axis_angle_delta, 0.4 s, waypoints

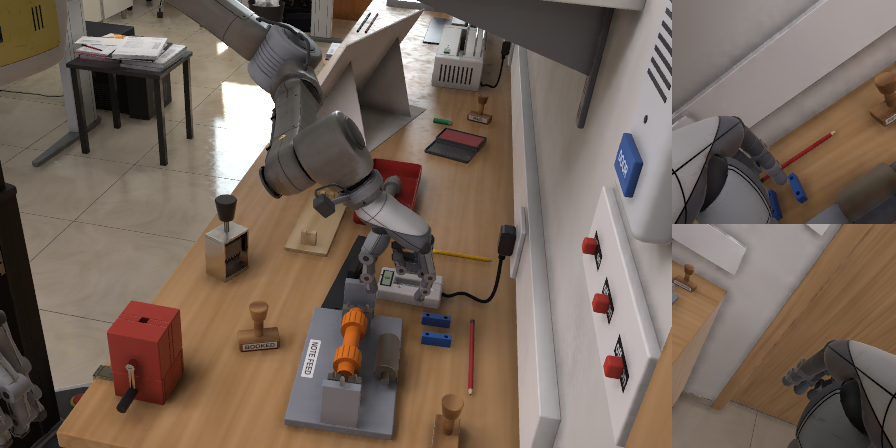R 525 -424 230, 0 0 -100, 100 0 0, 104, tips 9 -10 133, 25 112 135, 7 113 135, -11 113 131. L 739 83 100, 0 0 -100, -95 -30 0, 33, tips 13 -17 134, 16 -85 136, 7 -47 80, -11 -44 71. Base. Camera 988 -705 690, -35 79 -51, 90 44 6

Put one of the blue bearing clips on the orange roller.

right position: 0.0 0.0 0.0
left position: 2.4 7.9 -4.0; rotation: 0.22 0.31 0.92 0.5; gripper: 3.3; thumb: 0.0 0.0 0.0; index: 0.0 0.0 0.0; middle: 0.0 0.0 0.0; ring: 0.0 0.0 0.0
base: 0.0 0.0 0.0
